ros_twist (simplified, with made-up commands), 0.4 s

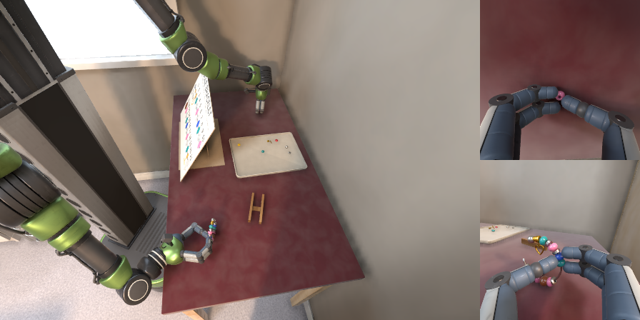R 472 -93 58, 80 60 4, 58 -79 19, 5, tips 0 -11 128, 12 11 130, -12 10 130. L 408 625 0, 1 -3 -100, -25 97 -3, 2, tips 0 11 129, 12 -11 131, -12 -6 130. Base. Camera 625 -303 732, -20 61 -77, 94 35 2

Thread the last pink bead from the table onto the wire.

right_twist: {linear: {x: 0.000, y: 0.000, z: 0.000}, angular: {x: 0.00, y: 0.00, z: 0.00}}
right_gripper: {position: 0.000}
right_thumb: {thumb_x: 0.000, thumb_y: 0.000, thumb_z: 0.000}
right_index: {index_x: 0.000, index_y: 0.000, index_z: 0.000}
right_middle: {middle_x: 0.000, middle_y: 0.000, middle_z: 0.000}
left_twist: {linear: {x: 0.000, y: 0.001, z: -0.003}, angular: {x: 0.00, y: 0.00, z: 0.00}}
left_gripper: {position: 0.000}
left_thumb: {thumb_x: 0.000, thumb_y: 0.000, thumb_z: 0.000}
left_index: {index_x: 0.000, index_y: 0.000, index_z: 0.000}
left_middle: {middle_x: 0.000, middle_y: 0.000, middle_z: 0.000}
cmd_vel: {linear: {x: 0.000, y: 0.000}, angular: {z: 0.000}}
